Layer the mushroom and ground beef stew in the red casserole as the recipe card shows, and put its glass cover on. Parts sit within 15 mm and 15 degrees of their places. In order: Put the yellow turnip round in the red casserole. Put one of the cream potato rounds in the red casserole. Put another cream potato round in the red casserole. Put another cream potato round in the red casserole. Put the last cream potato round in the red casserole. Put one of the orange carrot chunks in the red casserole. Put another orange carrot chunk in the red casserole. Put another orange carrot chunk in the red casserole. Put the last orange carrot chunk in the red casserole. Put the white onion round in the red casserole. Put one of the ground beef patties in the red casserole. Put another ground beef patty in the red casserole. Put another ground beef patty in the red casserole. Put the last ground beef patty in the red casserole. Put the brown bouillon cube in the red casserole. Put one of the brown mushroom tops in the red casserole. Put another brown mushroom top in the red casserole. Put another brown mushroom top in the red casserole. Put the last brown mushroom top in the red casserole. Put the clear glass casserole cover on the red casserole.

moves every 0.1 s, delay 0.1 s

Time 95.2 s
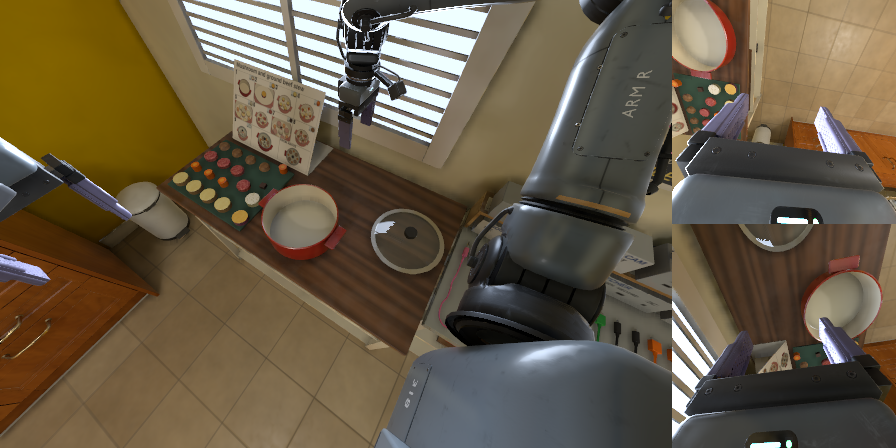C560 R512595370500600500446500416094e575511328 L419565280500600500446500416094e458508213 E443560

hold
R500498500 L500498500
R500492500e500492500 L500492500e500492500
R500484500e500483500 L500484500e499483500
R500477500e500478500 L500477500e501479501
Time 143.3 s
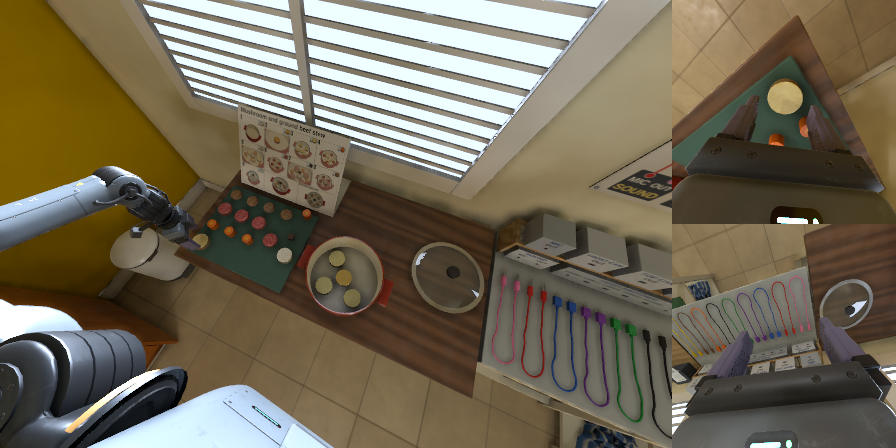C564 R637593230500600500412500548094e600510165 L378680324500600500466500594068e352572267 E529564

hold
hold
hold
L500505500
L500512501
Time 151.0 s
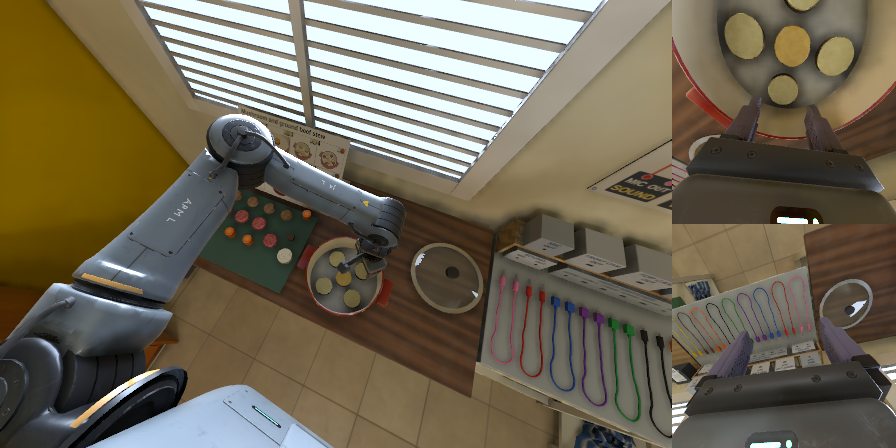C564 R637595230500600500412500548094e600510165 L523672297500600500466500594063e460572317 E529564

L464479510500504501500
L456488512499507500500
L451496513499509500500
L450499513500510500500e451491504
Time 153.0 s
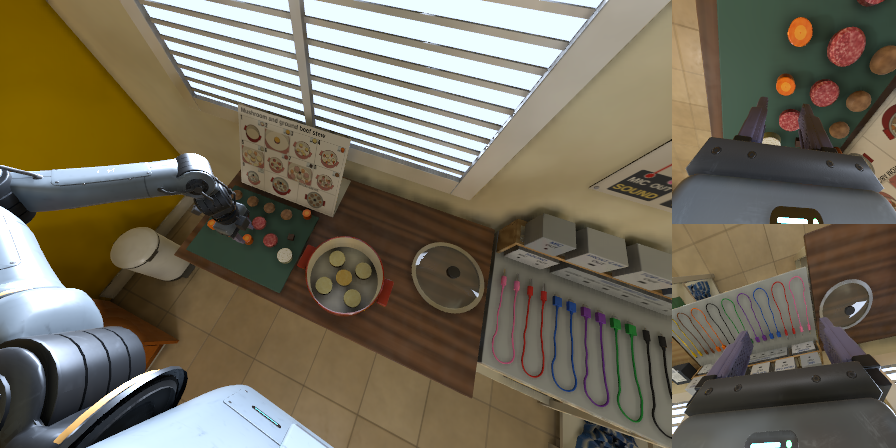C564 R637594230500600500412500548094e600510165 L422675325500600500536500593045e367569293 E529564

L496514502501506500500
hold
L500501500
L500500500
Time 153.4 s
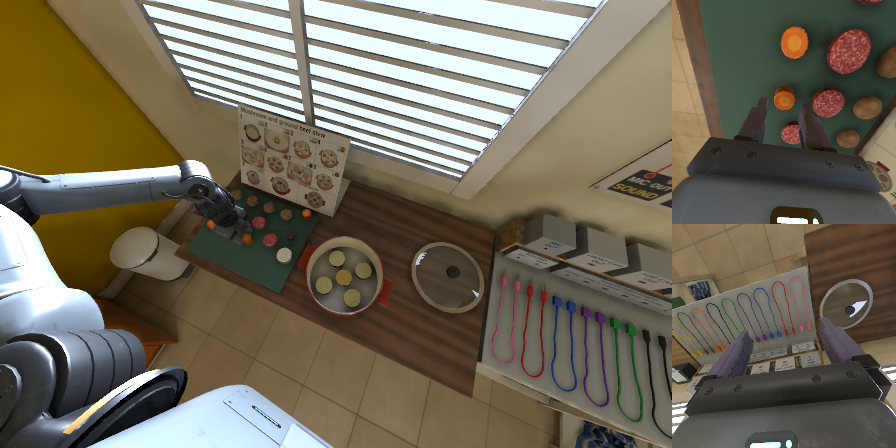C564 R637593230500600500412500548094e600510165 L420680325500600500542500591045e367571293 E529564

hold
L500501500
L500505500
L501510500
L501515500
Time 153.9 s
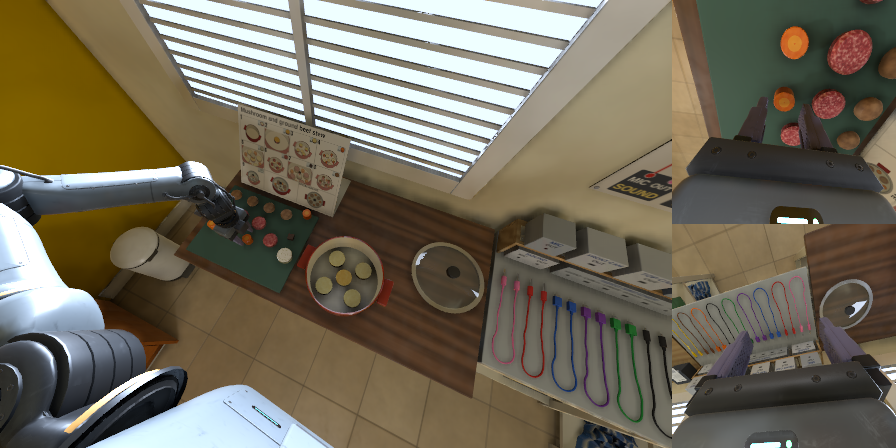C564 R637593230500600500412500548094e600510165 L420682325500600501542499591045e367571293 E529564

L501518500
L500515500
L500509500500500500482
L500504501
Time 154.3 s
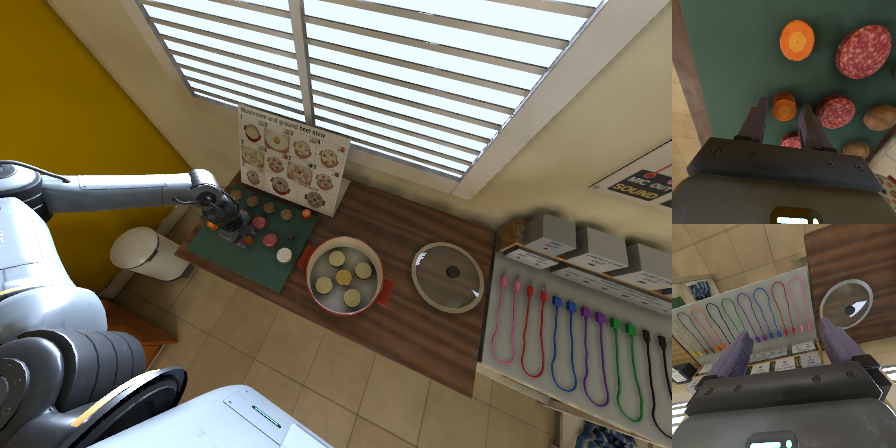C564 R637593230500600500412500548094e600510165 L420688325500600500542500591045e370573296 E529564

L500502500
hold
hold
hold
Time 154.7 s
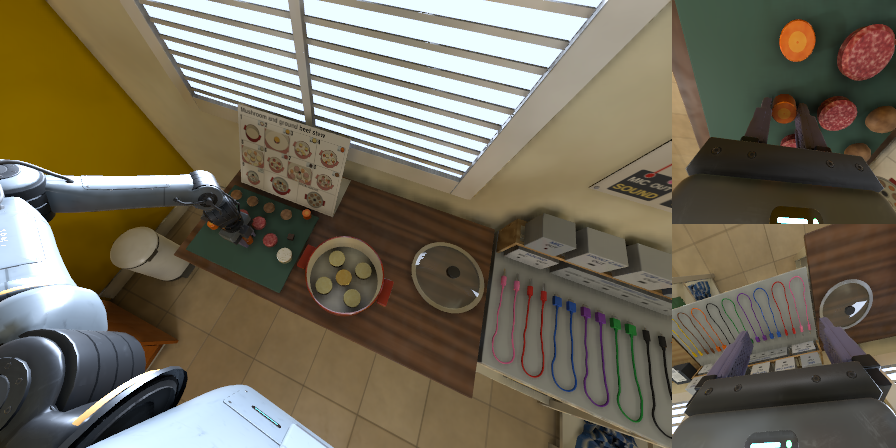C564 R637593230500600500412500548094e600510165 L420689325500600500542500591032e371573296 E529564

hold
hold
L500500500500500500494
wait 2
L500491500
L501481500
L505469497
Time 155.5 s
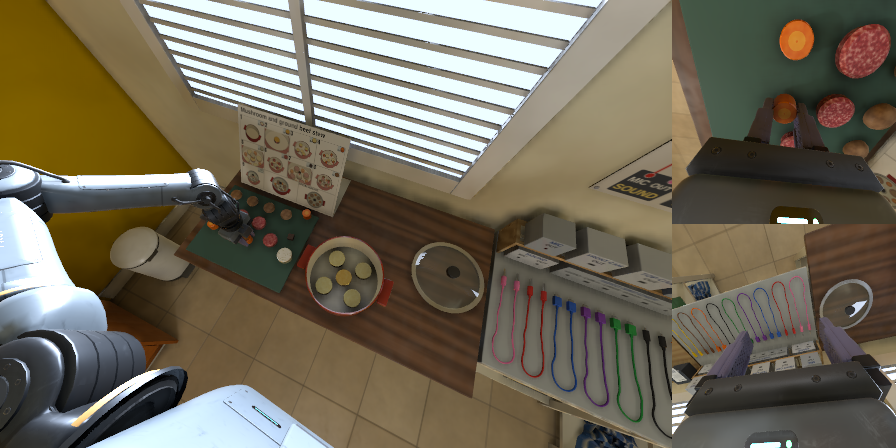C564 R637593230500600500412500548094e600510165 L421686325500600501542499591031e370573296 E529564

L512460492
L522461485
L532468479
L539476475
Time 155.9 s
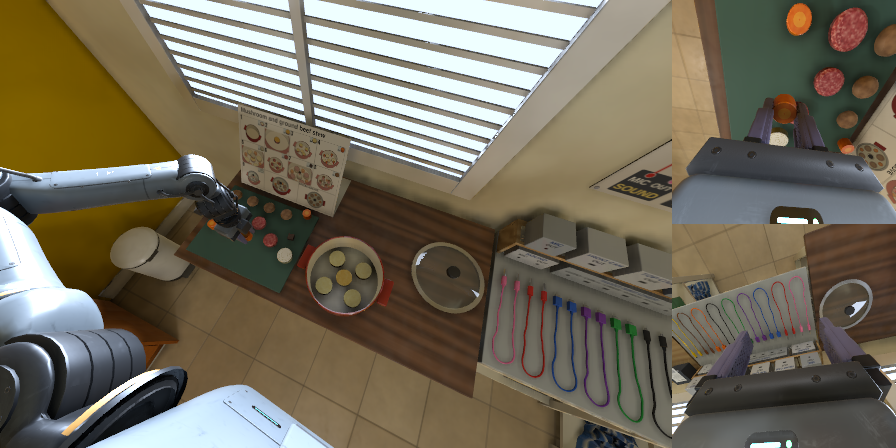C564 R637593230500600500412500548094e600510165 L428670321500600501542499591031e367570293 E529564

L542483472
L544489471
L544492471
L545494471
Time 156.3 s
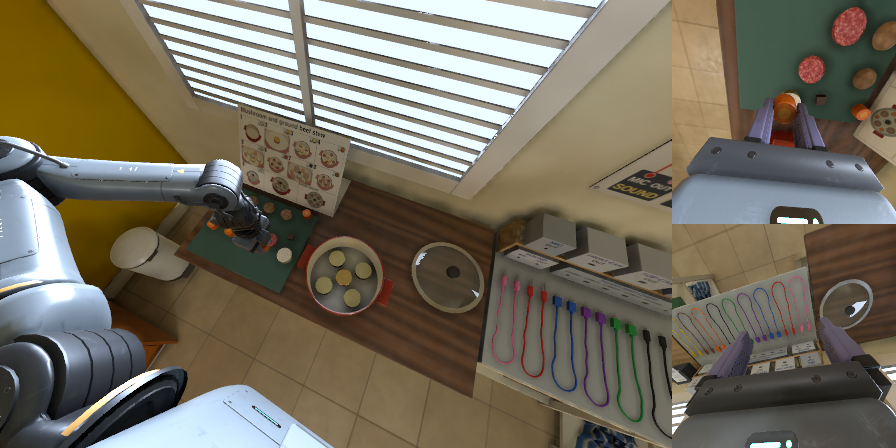C564 R637593230500600500412500548094e600510165 L447663308500600501542499591031e377568302 E529564

L544497470e551497531
L545499470e558493528
L544499471e563490524
L544500470e564493519
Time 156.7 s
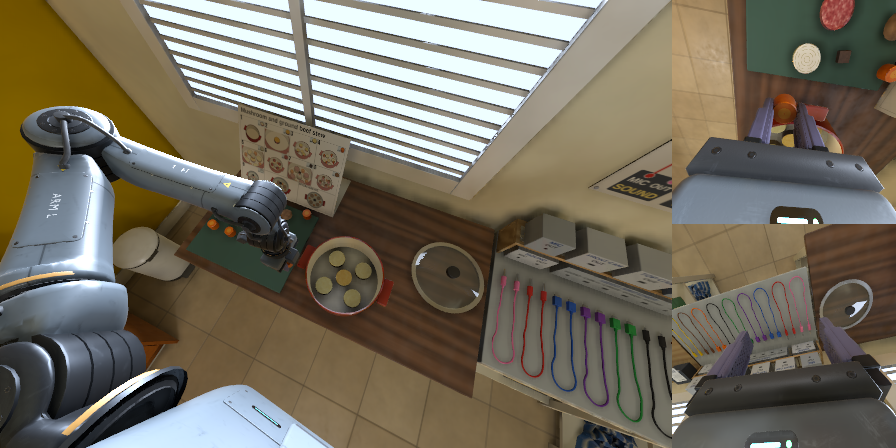C564 R637594230500600500412500548094e600510165 L467662295500600501542499591031e399567316 E529564

L544500470e565497513
L545500471e567493507
L544501472e568493500
L538502475
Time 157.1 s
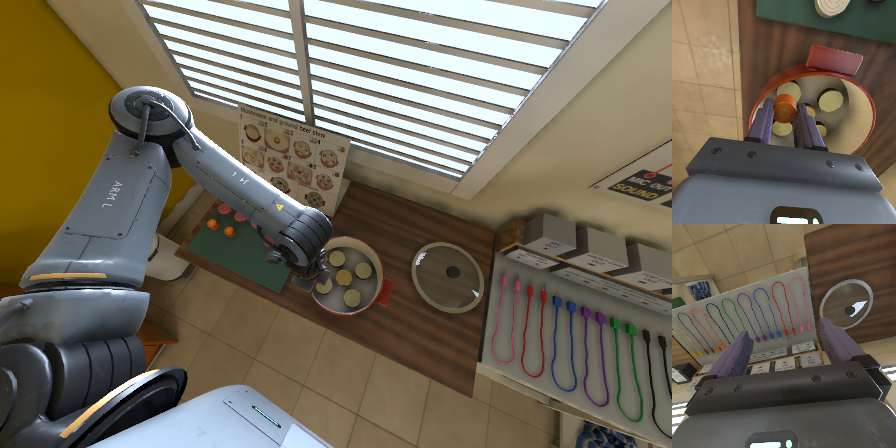C564 R637593230500600500412500548094e600510165 L487662282500600501542499591031e430564322 E529564

L531505479
L520507486
L510508493
L504505498
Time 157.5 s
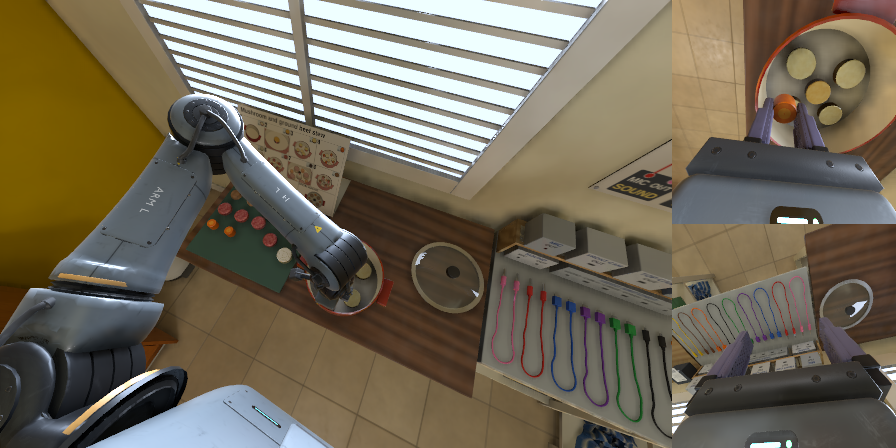C564 R637593230500600500412500548094e600510165 L498665274500600500542500591031e450565320 E529564

hold
hold
hold
L500507500
L500515500
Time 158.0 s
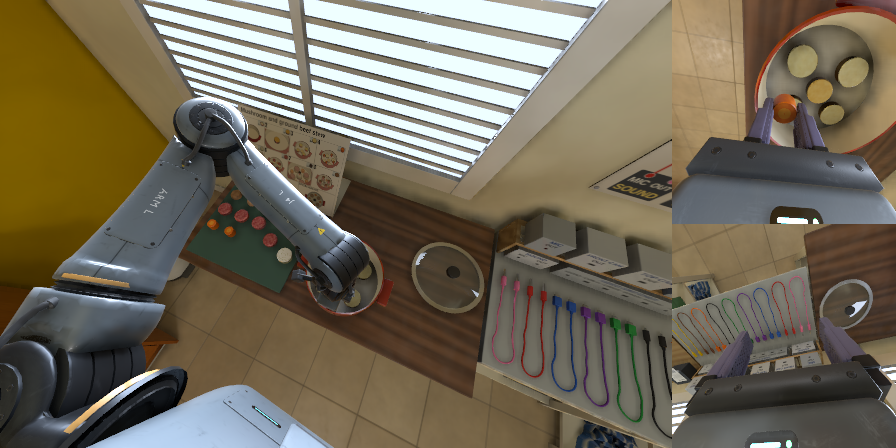C564 R637593230500600500412500548094e600510165 L499665274500600500542500591031e451567320 E529564

L500526500
L500534500e504521498
L500535499e505521497
L500531500
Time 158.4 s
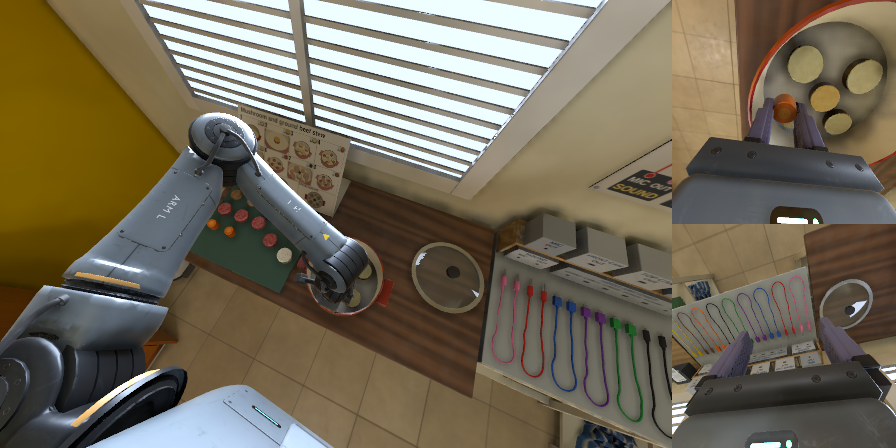C564 R637594230500600500412500548094e600510165 L499677274500600500542500591031e452574319 E529564

L499525500
L500520500
L500513500
L500508500500500500510
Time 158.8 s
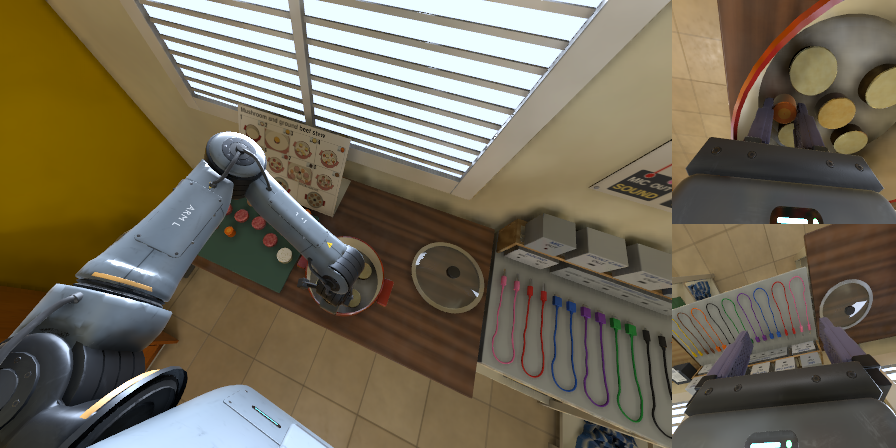C564 R637593230500600500412500548094e600510165 L499688274500600500542500591031e453582318 E529564

L500503501500500500506
L500501500
hold
hold
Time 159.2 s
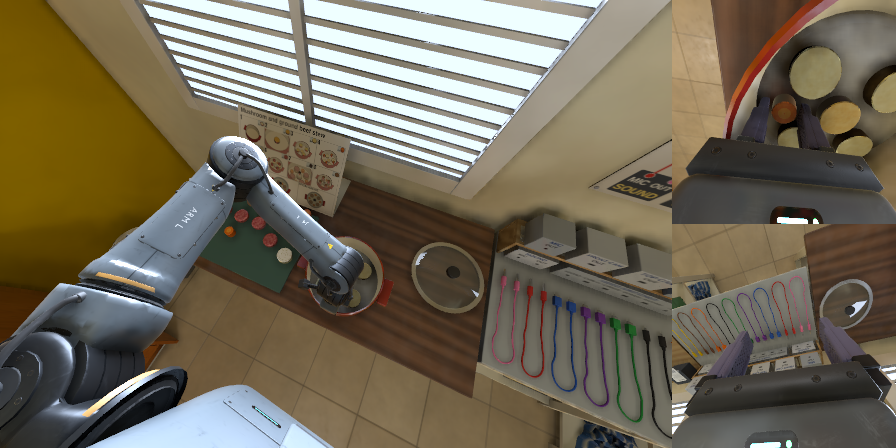C564 R637593230500600500412500548094e600510165 L499690274500600500542500591041e453584317 E529564

hold
hold
hold
L500492500
L500481500
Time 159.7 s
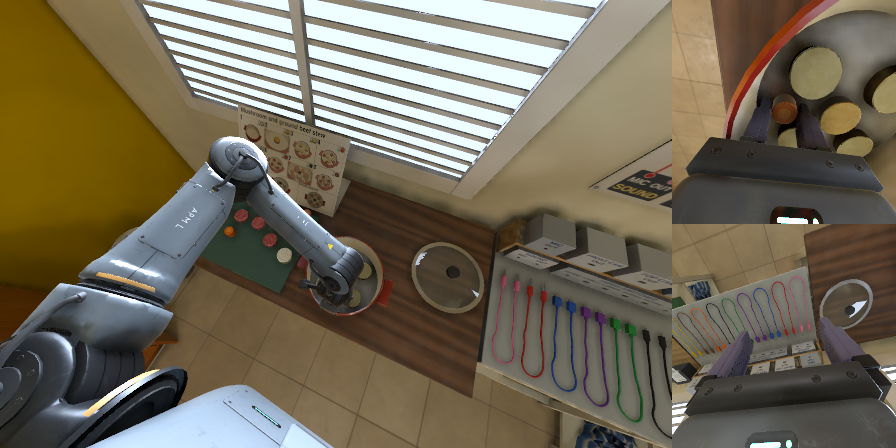C564 R637593230500600500412500548094e600510165 L499690274500600500542500591037e453584317 E529564

L500467501
L500457500e497469505
L497456502e495466504
L491461506500500501507
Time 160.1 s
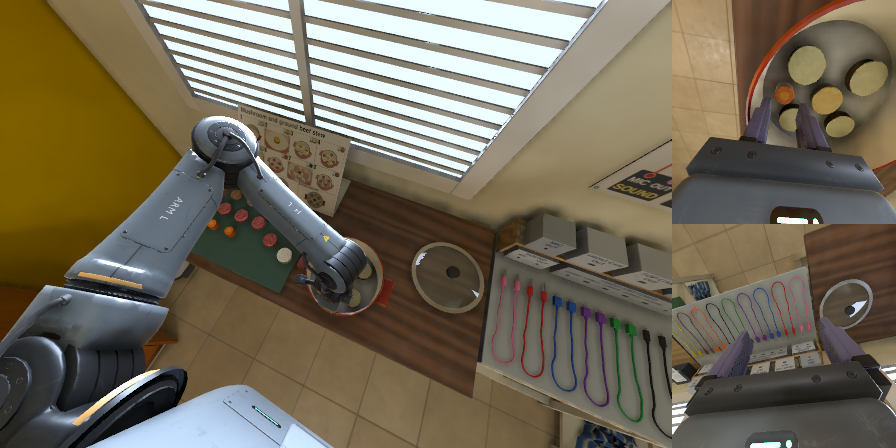C564 R637593230500600500412500548094e600510165 L499674274501600500542500591037e452574319 E529564

L478471514
L465481521
L458490525
L456496528
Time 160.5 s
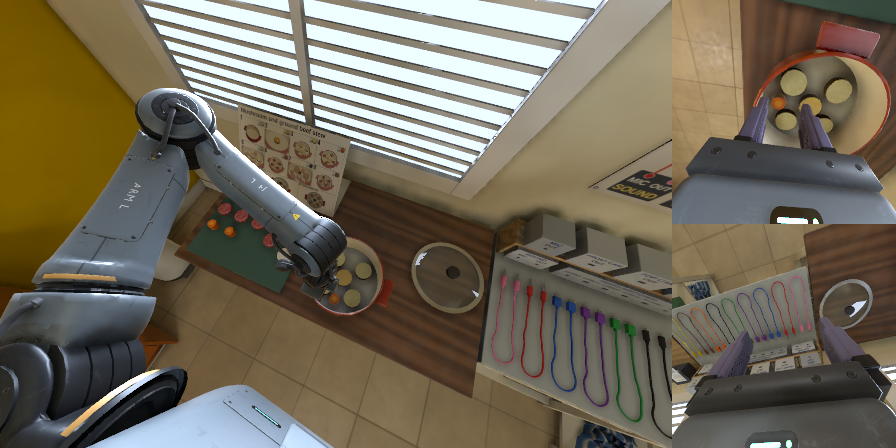C564 R637594230500600500412500548094e600510165 L487663281500600500542500591044e438564322 E529564

L455500528e435494494
L455501528500500500500
L455500528
L455500528
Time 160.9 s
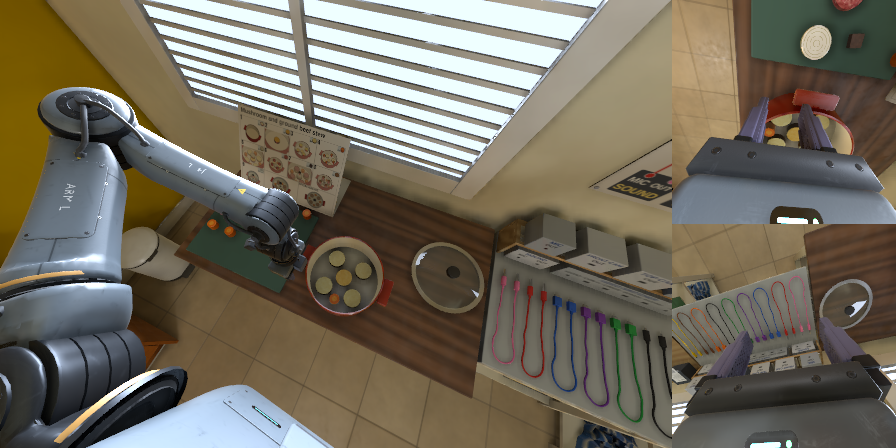C564 R637593230500600500412500548094e600510165 L467662293500600500543500591044e409562319 E529564

L454501528
L455502528
L455502528
L455503528
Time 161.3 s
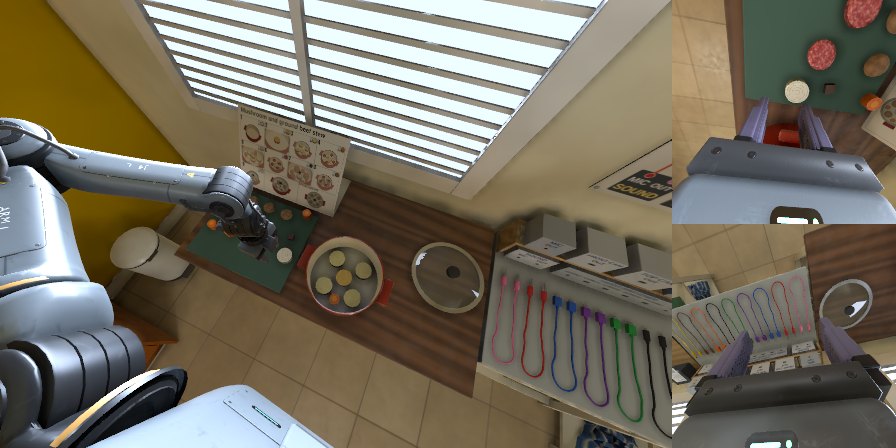C564 R637593230500600500412500548094e600510165 L447663306500600500542500591044e382564307 E529564

L455504528
L456506528
L456508527
L455510528
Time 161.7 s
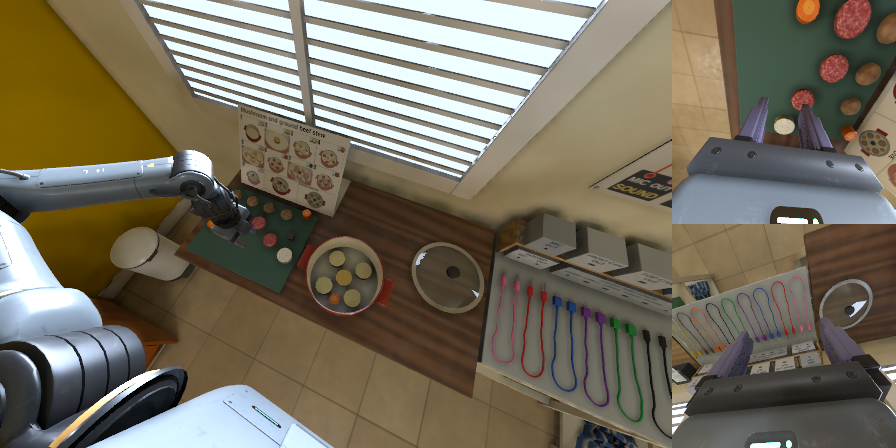C564 R637593230500600500412500548094e600510165 L427665319500600500542500591044e366568292 E529564

L456514527
L459518525
L468522520
L477524515
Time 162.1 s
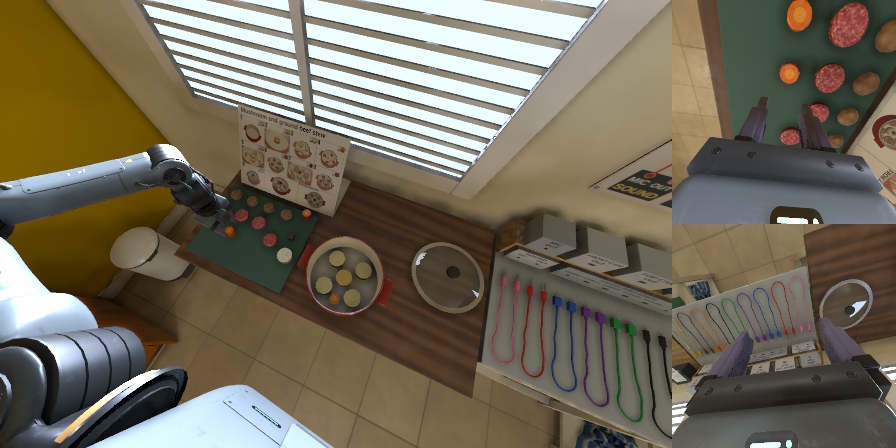C564 R637593230500600500412500548094e600510165 L408672330500600500542500591044e361570285 E529564

L488520508
L495514503
L499507501
hold
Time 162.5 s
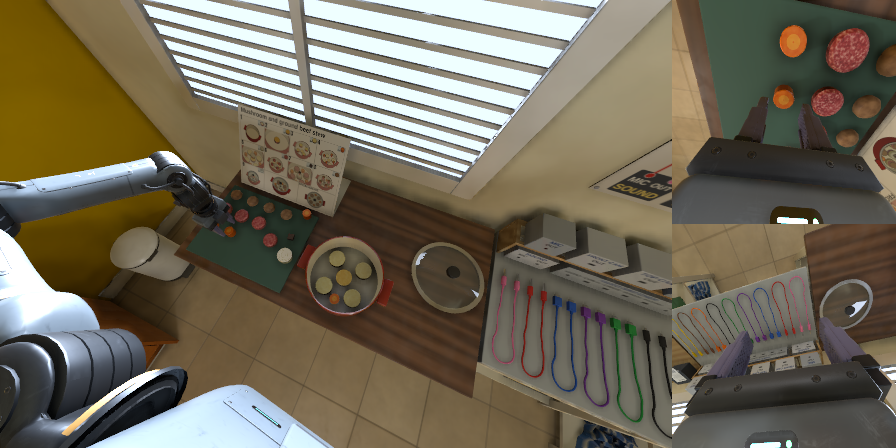C564 R637593230500600500412500548094e600510165 L403680333500600500543500590044e362571286 E529564

hold
hold
L500505500
L500511500
L500516499
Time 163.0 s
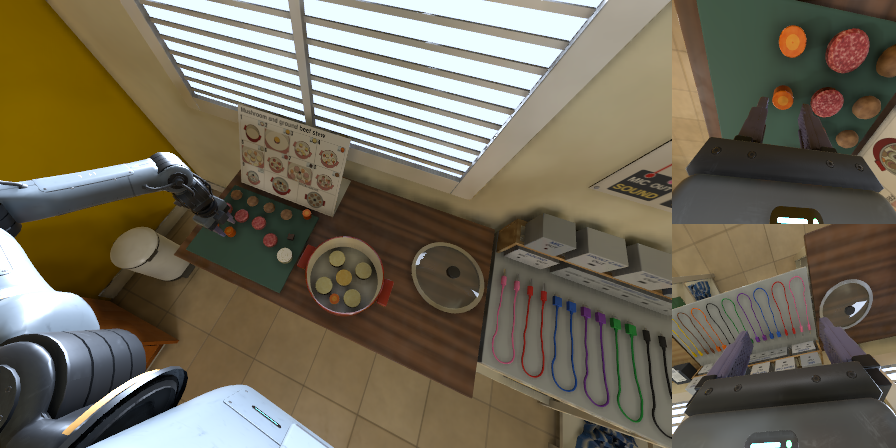C564 R637593230500600500412500548094e600510165 L403681333500600500542500591044e362571287 E529564

L500518499
L500514499
L500508500500500500482
L500504501
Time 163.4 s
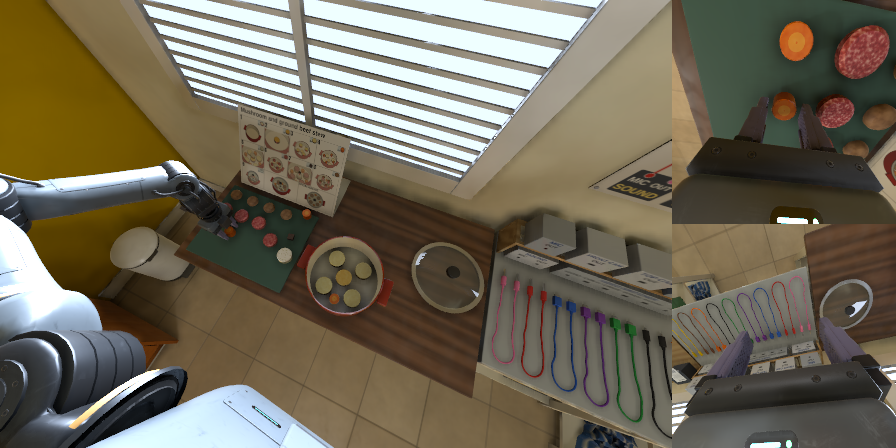C564 R637593230500600500412500548094e600510165 L403688333500600500542500591044e365572290 E529564

L500502500
hold
hold
hold
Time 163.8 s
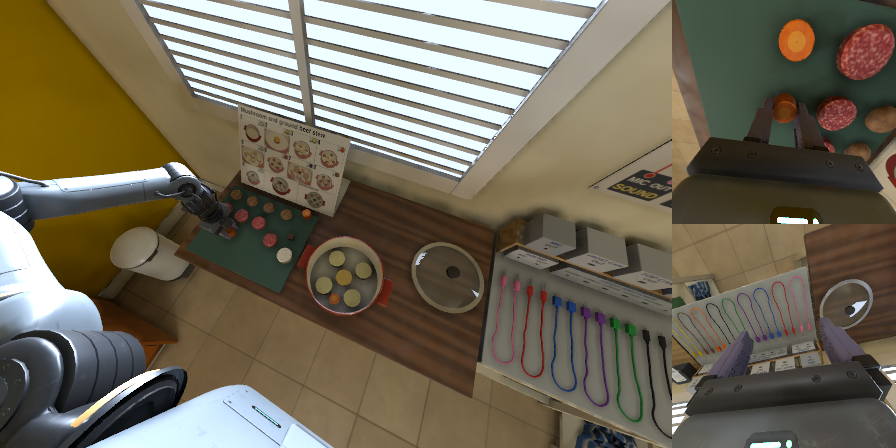C564 R637593230500600500412500548094e600510165 L403689333500600500542500591031e365572290 E529564

hold
L500500500500500500494
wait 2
L500492500
L501483500
L507471499
L515463497
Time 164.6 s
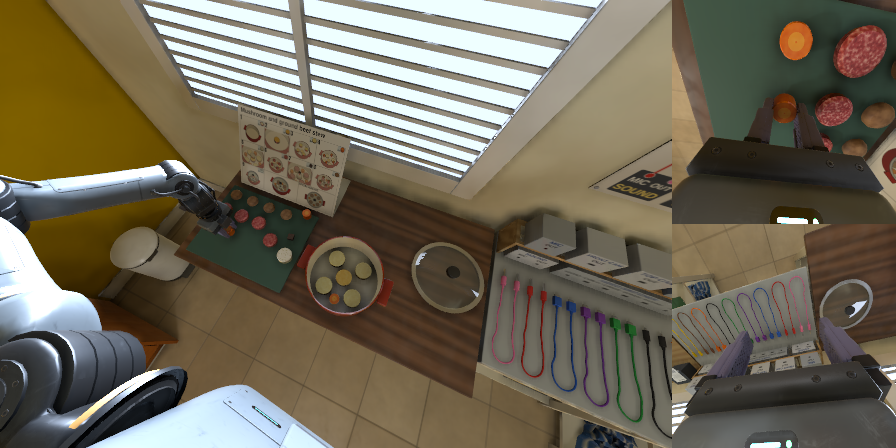C564 R637593230500600500412500548094e600510165 L403685333500600500542500591031e364572289 E529564

L527464494
L538471491
L545478490
L548483490
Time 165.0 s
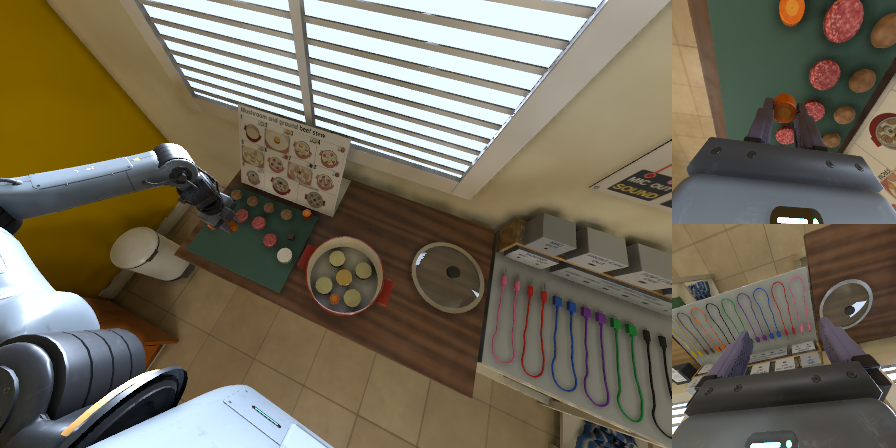C564 R637593230500600500412500548094e600510165 L415670330500600501542500591031e363570288 E529564

L550488490
L551491489
L550493489
L550494489
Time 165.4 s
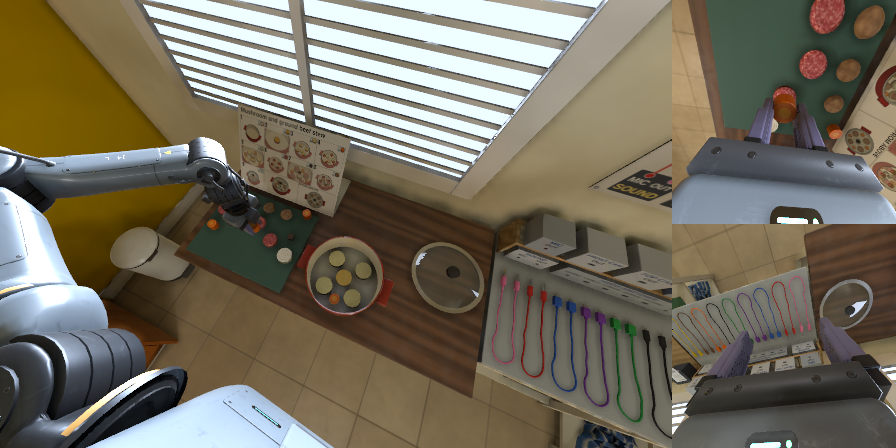C564 R637593230500600500412500548094e600510165 L436664326499600500542500591031e374569300 E529564

L551496489
L551497489e543496526
L550498489
L550499489e549493520
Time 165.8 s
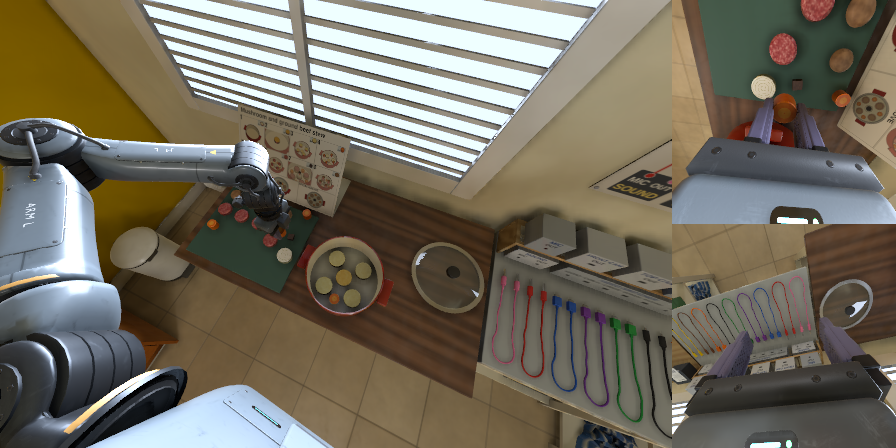C564 R637594230500600500412500548094e600510165 L459662321500600500542500591031e392568312 E529564

L551500488e552490518
L551499490e550495514
L551500490e550501510
L550500489e551501506
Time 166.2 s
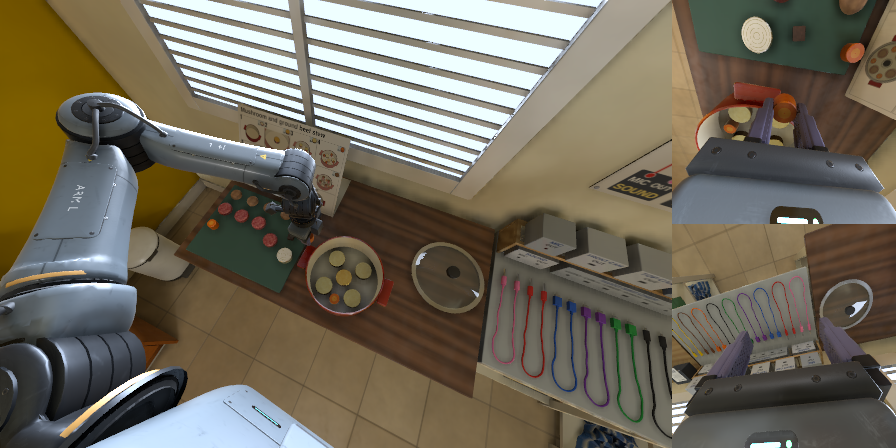C564 R637593230500600500412500548094e600510165 L482662316500600500542500591031e415565320 E529564

L550500489
L549501489
L543503490
L535505492
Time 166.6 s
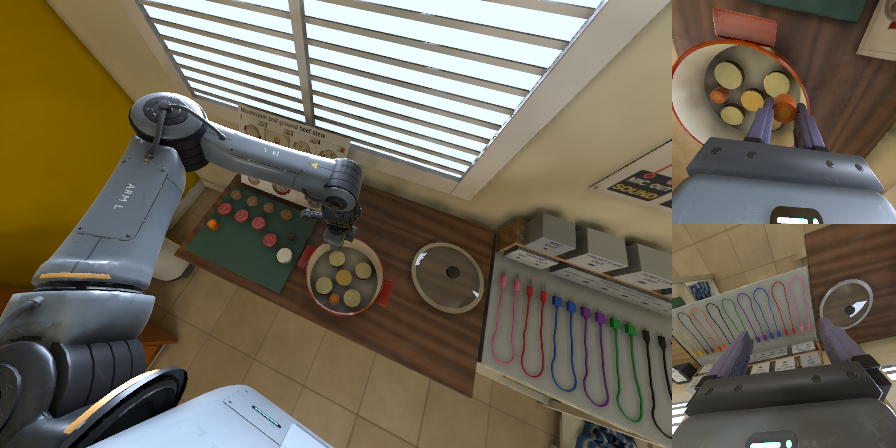C564 R637594230500600500412500548094e600510165 L504662311499600500542500591031e438566322 E529564

L522508495
L511508498
L504504500
hold
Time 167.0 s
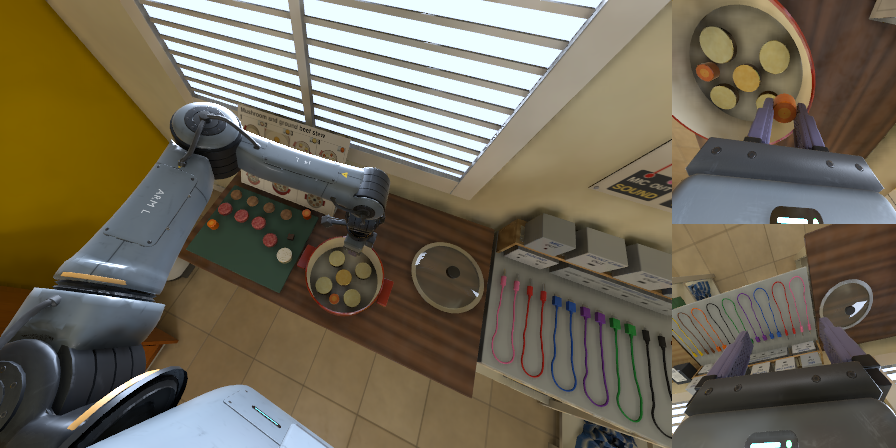C564 R637594230500600500412500548094e600510165 L515665309500600500542500591031e449569320 E529564

hold
L500507500
L500515500
L500526499e505512498
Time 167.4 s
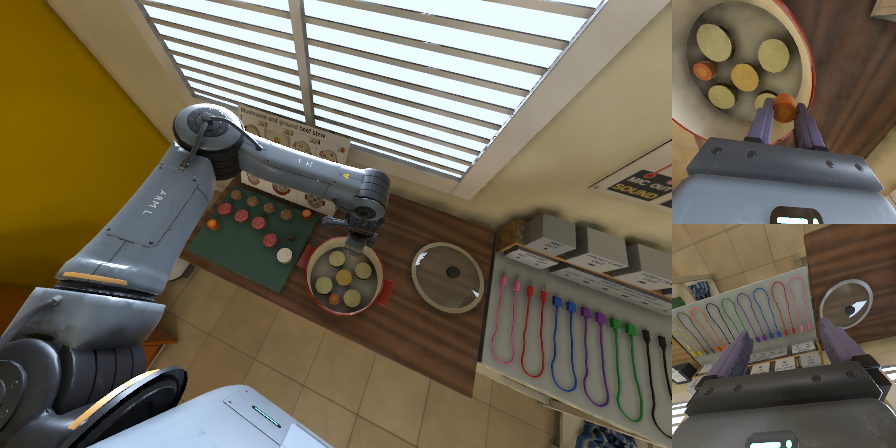C564 R637594230500600500412500548094e600510165 L515667309500600500542500591031e449570320 E529564

L500534500e504516498
L500535500e506520497
L499531500e504518497
L501525501
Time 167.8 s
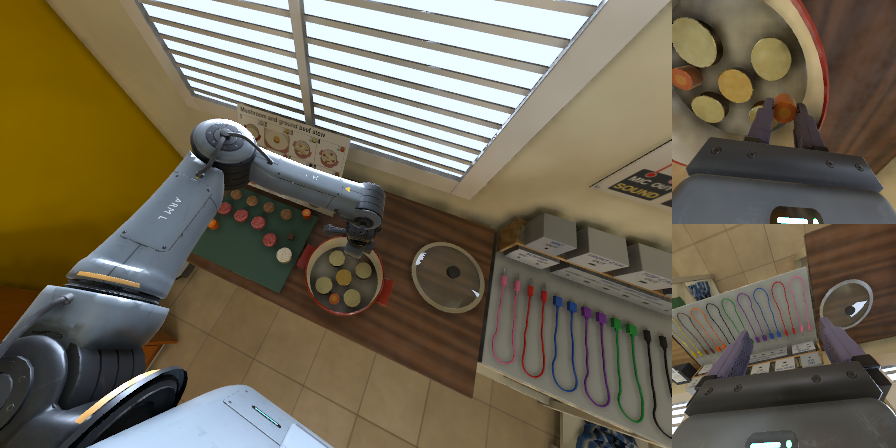C564 R637593230500600500412500548094e600510165 L515680308499600500542501591031e452577319 E529564

L499521500
L500513500
L500507500500500500510
L500503500500500500506
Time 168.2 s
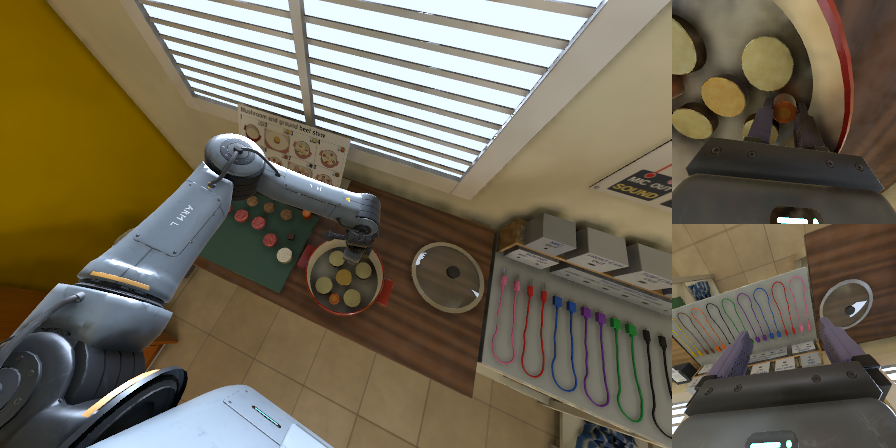C564 R637593230500600500412500548094e600510165 L515689308500600500542500591031e453582318 E529564

hold
hold
hold
hold
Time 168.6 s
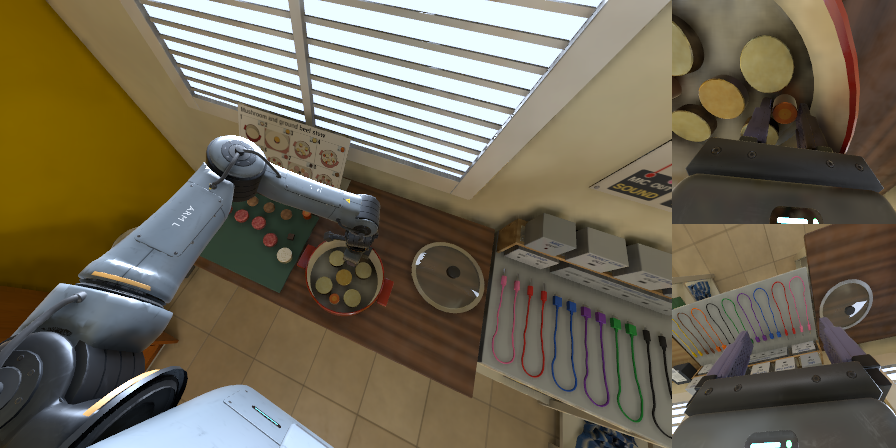C564 R637593230500600500412500548094e600510165 L515690309500600500542500591037e453583318 E529564

hold
L500500500
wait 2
L500492500
L500482500
L500468501
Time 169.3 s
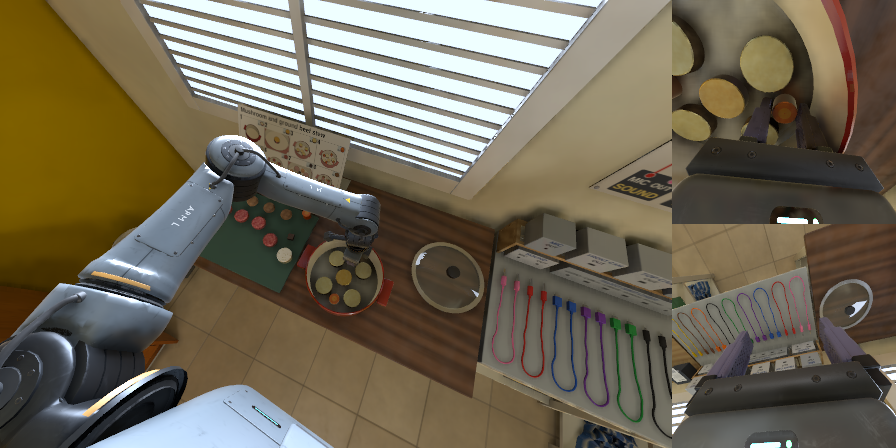C564 R637593230500600500412500548094e600510165 L515689308500600500542500591037e453582318 E529564

L499458500
L497456501e491473505
Re500500500 L492461502500500500507e487474504
L476470506e473479505
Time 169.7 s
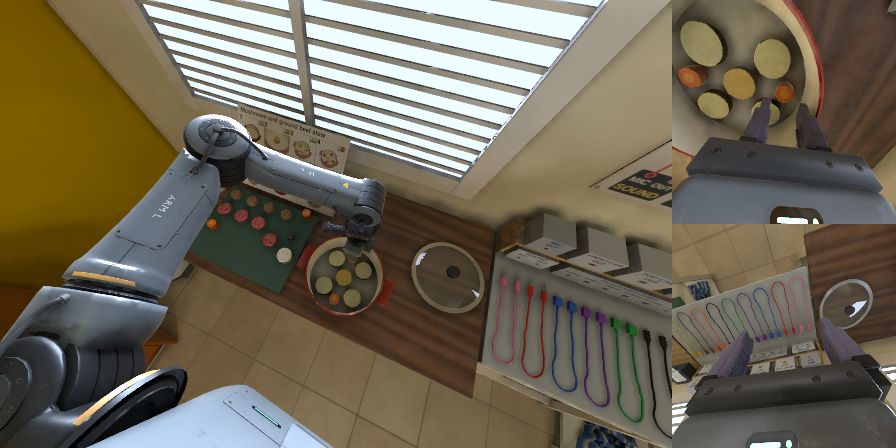C564 R637592230500600500412500548094e600509165 L515671309500600500543500591037e449571320 E529564

L464480510500501500500
L453491511499502501500
L451496512499503500500
L450499513500503500500
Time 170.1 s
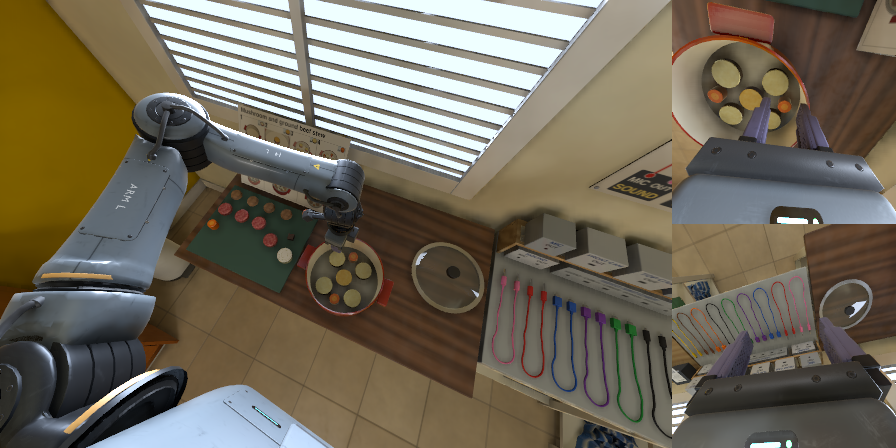C564 R637594230500600500412500548094e600510165 L500663312500600500544500590044e433566322 E529564

L449501512500502500500
L449501512500502500500e450495490
L449500513500503501500
L450500513500503501500
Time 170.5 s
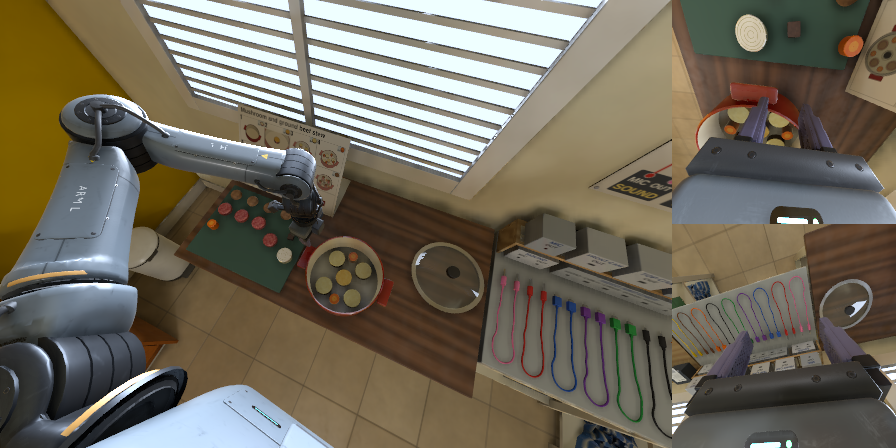C564 R637593230500600500412500548094e600510165 L477662318500600500547500588044e410565319 E529564

L450501512500502500500
L449501512500502500500
L449501512500503500500
L450502513500503500500
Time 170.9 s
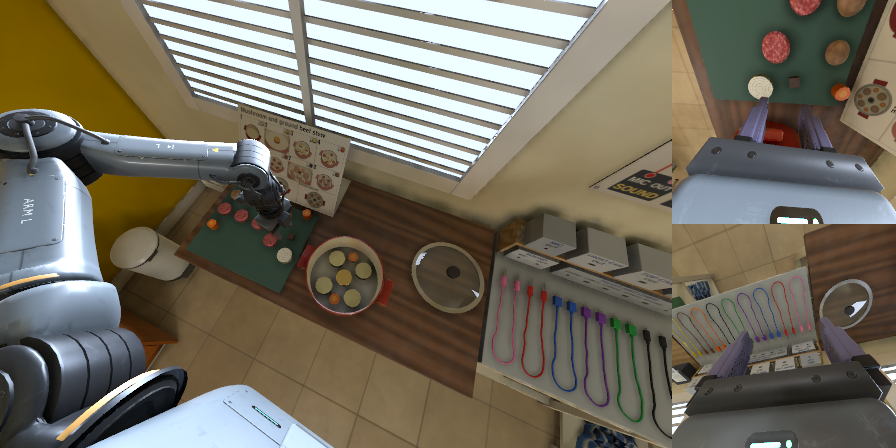C564 R637593230500600500412500548094e600510165 L455662324500600500551500586044e388565310 E529564

L450503513500502501500
L449503513500502501500
L450504512500503500500
L450505512500503500500
